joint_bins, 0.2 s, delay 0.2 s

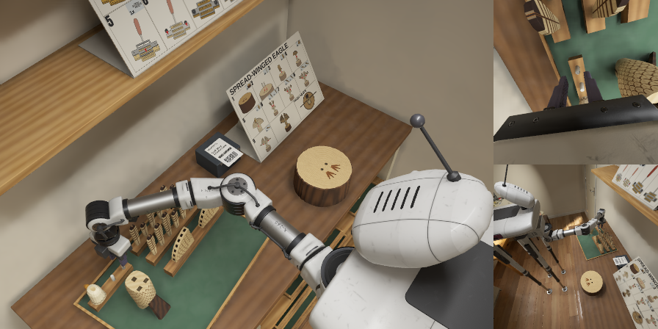R joints 14 96 -97 67 -81 86 -44, 845 205 939, -1 0 -100, -99 -10 1, 30. Torso joints 671. Base. Camera 118 504 2209, 39 -49 -78, -79 -61 -1

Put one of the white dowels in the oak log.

128 125 126 128 126 125 129 70 128 128 128 128
